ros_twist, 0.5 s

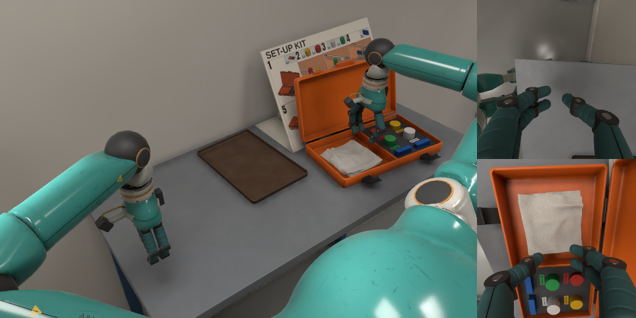R 448 -481 76, 3 0 -100, 98 -20 3, 40, tips 0 -29 145, 12 28 147, -12 28 147. L 434 186 109, 1 0 -100, 100 -6 1, 16, tips 0 17 145, 12 -16 147, -12 -16 146. Base. Camera -138 377 744, 65 -47 -60, -62 -79 -5

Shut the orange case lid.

right_twist: {linear: {x: 0.060, y: -0.038, z: 0.221}, angular: {x: -0.08, y: -0.39, z: 0.00}}
right_gripper: {position: 0.040}
right_thumb: {thumb_x: 0.000, thumb_y: 0.000, thumb_z: 0.000}
right_index: {index_x: 0.000, index_y: 0.000, index_z: 0.000}
right_middle: {middle_x: 0.000, middle_y: 0.000, middle_z: 0.000}
left_twist: {linear: {x: 0.000, y: 0.000, z: 0.000}, angular: {x: 0.00, y: 0.00, z: 0.00}}
left_gripper: {position: 0.017}
left_thumb: {thumb_x: 0.000, thumb_y: 0.000, thumb_z: 0.000}
left_index: {index_x: 0.000, index_y: 0.000, index_z: 0.000}
left_middle: {middle_x: 0.000, middle_y: 0.000, middle_z: 0.000}
cmd_vel: {linear: {x: 0.000, y: 0.000}, angular: {z: 0.000}}
